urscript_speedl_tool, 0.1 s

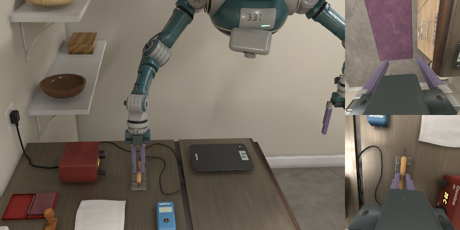R -98 774 1040, 2 98 -20, -100 1 -6, 15. L 581 662 1130, 0 100 0, -100 0 -7, 80. Camera 818, 1 48 88, 100 -2 0

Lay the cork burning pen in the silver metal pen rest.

speedl(in_tool([0.001, -0.007, 0.014, 0.00, 0.00, 0.00]), a=5) # right
rq_move(255) # right
speedl(in_tool([0.000, 0.000, 0.000, 0.00, 0.00, 0.00]), a=5) # left
rq_move(0) # left
